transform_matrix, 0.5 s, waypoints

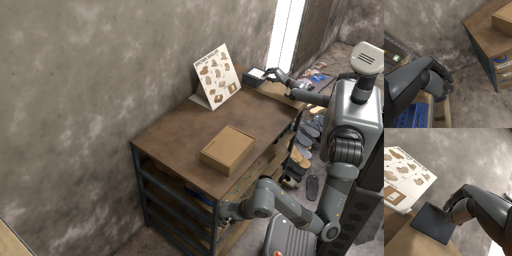R 463 -631 87, 83 -29 -47, 44 -16 88, 4, tips 17 37 124, 24 58 125, 6 56 125, -13 54 121. L 401 477 169, 0 -1 -100, -100 8 0, 5, tips 17 -36 124, 24 -57 125, 6 -57 124, -14 -58 121. Base. Camera 296 1144 1249, 26 -69 -68, -94 -35 0
right matrix: 0.328 0.442 0.835 0.463 0.944 -0.160 -0.287 -0.631 0.007 0.883 -0.470 0.087; gripper: 0.004; thumb: 0.017 0.037 0.124; index: 0.024 0.058 0.125; middle: 0.006 0.056 0.125; ring: -0.013 0.054 0.121
left matrix: -0.085 -0.996 -0.003 0.401 -0.996 0.085 -0.010 0.477 0.011 0.002 -1.000 0.169; gripper: 0.005; thumb: 0.017 -0.036 0.124; index: 0.024 -0.057 0.125; middle: 0.006 -0.057 0.124; ring: -0.014 -0.058 0.121
base: 0.000 0.000 0.000

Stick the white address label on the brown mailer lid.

right matrix: 0.329 0.442 0.835 0.463 0.944 -0.161 -0.287 -0.631 0.007 0.883 -0.470 0.087; gripper: 0.000; thumb: 0.018 0.047 0.122; index: 0.024 0.052 0.124; middle: 0.006 0.054 0.124; ring: -0.013 0.053 0.121
left matrix: -0.085 -0.996 -0.003 0.400 -0.996 0.085 -0.010 0.477 0.011 0.002 -1.000 0.169
